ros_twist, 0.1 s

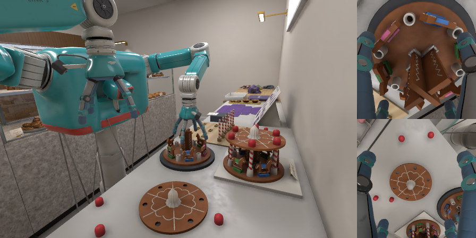R 334 -246 1136, 0 -1 -100, 0 100 -1, 126, tips 0 -73 123, 72 0 123, 0 72 123, -72 0 123. L 380 108 957, -3 1 -100, 1 -100 -1, 126, tips 0 73 123, 73 0 123, 0 -72 123, -72 0 123. Base. Camera 671 -536 1224, -45 85 -27, 89 45 -5

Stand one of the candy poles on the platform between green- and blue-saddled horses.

right_twist: {linear: {x: 0.000, y: 0.000, z: 0.000}, angular: {x: 0.00, y: 0.00, z: 0.00}}
right_gripper: {position: 0.126}
right_thumb: {thumb_x: 0.000, thumb_y: 0.000, thumb_z: 0.000}
right_index: {index_x: 0.000, index_y: 0.000, index_z: 0.000}
right_middle: {middle_x: 0.000, middle_y: 0.000, middle_z: 0.000}
right_ring: {ring_x: 0.000, ring_y: 0.000, ring_z: 0.000}
left_twist: {linear: {x: 0.010, y: -0.002, z: 0.084}, angular: {x: 0.00, y: 0.00, z: 0.00}}
left_gripper: {position: 0.125}
left_thumb: {thumb_x: 0.000, thumb_y: -0.081, thumb_z: 0.003}
left_index: {index_x: -0.071, index_y: 0.000, index_z: 0.000}
left_middle: {middle_x: 0.000, middle_y: 0.067, middle_z: 0.003}
left_ring: {ring_x: 0.078, ring_y: 0.000, ring_z: -0.001}
cmd_vel: {linear: {x: 0.000, y: 0.000}, angular: {z: 0.00}}
